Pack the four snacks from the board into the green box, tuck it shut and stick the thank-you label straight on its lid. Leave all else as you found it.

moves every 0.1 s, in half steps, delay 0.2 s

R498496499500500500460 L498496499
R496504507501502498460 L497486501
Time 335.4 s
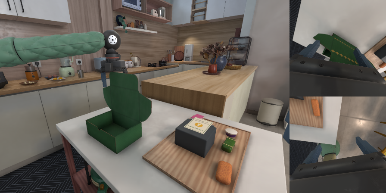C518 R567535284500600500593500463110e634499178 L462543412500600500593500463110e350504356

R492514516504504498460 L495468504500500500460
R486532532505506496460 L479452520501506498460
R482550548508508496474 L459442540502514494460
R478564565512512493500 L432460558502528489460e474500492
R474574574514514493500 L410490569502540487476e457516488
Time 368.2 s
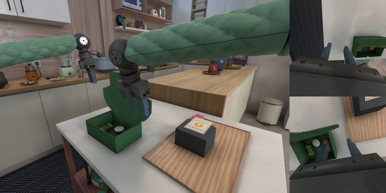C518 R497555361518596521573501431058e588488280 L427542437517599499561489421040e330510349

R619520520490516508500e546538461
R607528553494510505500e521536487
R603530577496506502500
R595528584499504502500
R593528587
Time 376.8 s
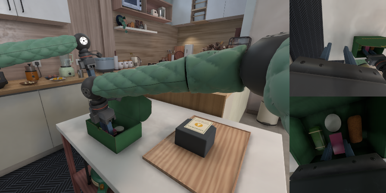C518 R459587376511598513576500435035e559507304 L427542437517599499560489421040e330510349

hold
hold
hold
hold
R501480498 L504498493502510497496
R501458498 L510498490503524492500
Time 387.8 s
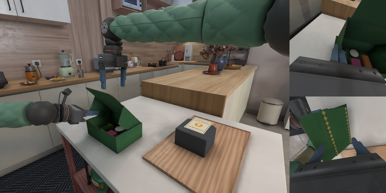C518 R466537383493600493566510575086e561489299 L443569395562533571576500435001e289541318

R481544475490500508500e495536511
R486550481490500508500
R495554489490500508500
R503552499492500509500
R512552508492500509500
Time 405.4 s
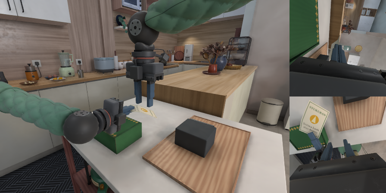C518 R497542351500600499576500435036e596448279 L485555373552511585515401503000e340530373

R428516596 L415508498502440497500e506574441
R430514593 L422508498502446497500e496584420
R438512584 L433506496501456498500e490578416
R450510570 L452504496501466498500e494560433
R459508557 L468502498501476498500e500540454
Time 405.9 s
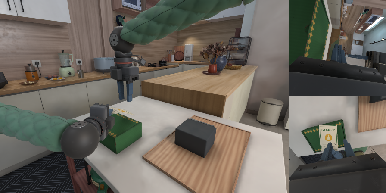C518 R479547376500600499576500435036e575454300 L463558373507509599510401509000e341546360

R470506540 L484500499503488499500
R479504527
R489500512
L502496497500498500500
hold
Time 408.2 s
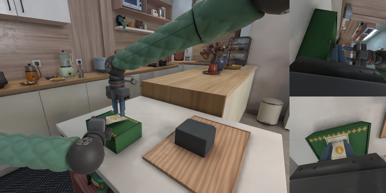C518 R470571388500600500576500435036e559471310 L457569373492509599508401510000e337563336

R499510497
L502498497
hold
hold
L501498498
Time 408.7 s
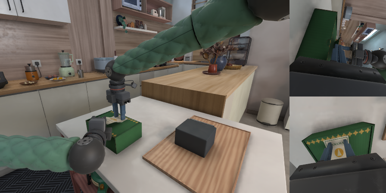C518 R470574388500600500576500435037e558473311 L457569373491509599508401510000e337564334

hold
hold
R499506497
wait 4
L501498498500500500513
hold
hold
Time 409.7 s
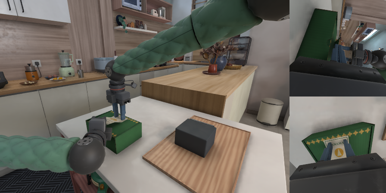C518 R470574388500600500576500435037e558473311 L457570373491509599508401509000e337564334

hold
L498496496
L493496488e493504488
L489496480e487508472
L484496474e481514453
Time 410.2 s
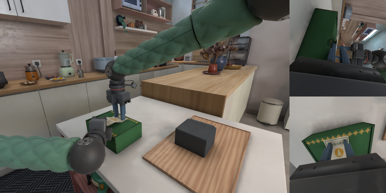C518 R470574388500600500576500435037e558473311 L457570373491509599508401510013e337564334

L480496472e478516444
L481498475e479514449
L485496480e484510463
L492496487e491504482
Le498502496
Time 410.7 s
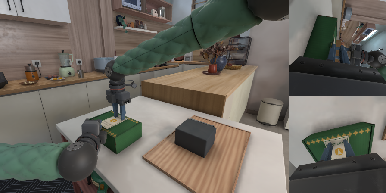C518 R470574388500600500576500435036e558473311 L453569368491509599508401510013e332567323

hold
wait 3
L499498497
L498498496
hold
hold
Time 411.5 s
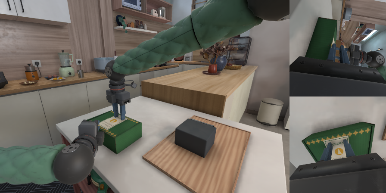C518 R470574388500600500576500435036e558473311 L451569367491509599508401510013e331568320

R499504497 L501494496
R501496498 L497484486e499510477
R499488497 L496470471500500500540e497520445
R492480487 L494464452500500500540e496530413
R480478472 L492462441502500501540e498526417
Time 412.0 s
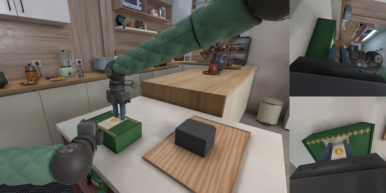C518 R470574389500600500576500435036e558473310 L451568365491509599508401510013e331568319

R471490461 L492468441502500501540e499518441
R468502461 L494474452501500498525e501514452
R478512475 L498488474e501510467
R491514489
R499512497 L501498498502500501500
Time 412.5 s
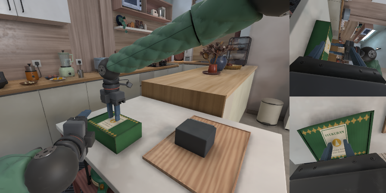C518 R465572382500600500576500435036e559472311 L449561354492509599508401510080e330574300

R501508498
hold
hold
hold
hold
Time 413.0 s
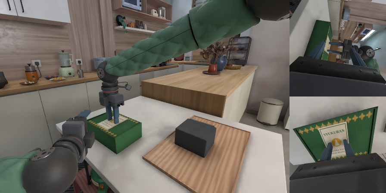C518 R464574381500600500576500435036e558473311 L449560353492509599508401509080e330574298

R499494497
R499488494
R490482486
R481482475
R471490464
R469500460e488502507
R479510474
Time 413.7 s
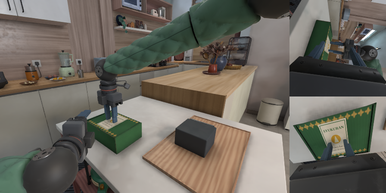C518 R462572379500600500576500435036e558472311 L449560353491509599508401509080e330574298

R491514489
R499514497
R502508497
hold
R502504497
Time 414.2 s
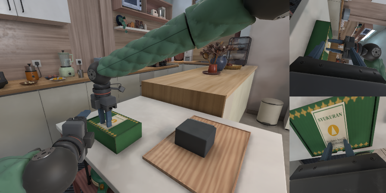C518 R458575374500600500576500435036e557473311 L449560353492509599508401509080e330575298

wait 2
R499486497
R502466497500500500540
R511434491500500500540
R525416478500500500540e533452484
R550416459500500500523e556444468 Le501494503
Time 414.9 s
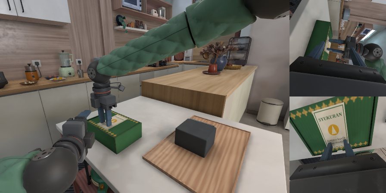C518 R458572374500600500576500435036e558472311 L449561353492509599508401509080e330575298

R573432443e576452452
R582446437e579462445 Le502506504
R575450442e571468445
R564456452e561470449
R551466460e548478458
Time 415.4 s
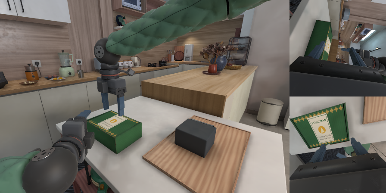C518 R469556365500600500576500435080e573458302 L449560352492509599508401509080e330574298

R536476469e532484471
R525482478
R513490487
hold
hold
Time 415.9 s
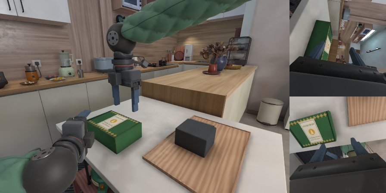C518 R483547355500600500576500435080e584452292 L449560353491509599508401509080e330574298

R499496497
hold
hold
hold
hold
hold
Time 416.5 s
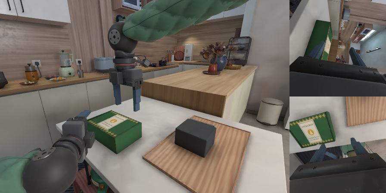C518 R484546354500600500576500435080e585451291 L449560353492509599508401509080e330574298

hold
hold
hold
hold
hold
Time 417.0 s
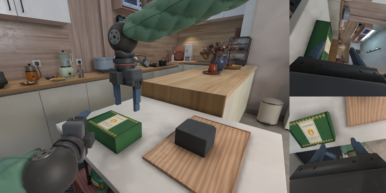C518 R484546354500600500576500435080e585452291 L449560353492509599508401509080e330574298

done
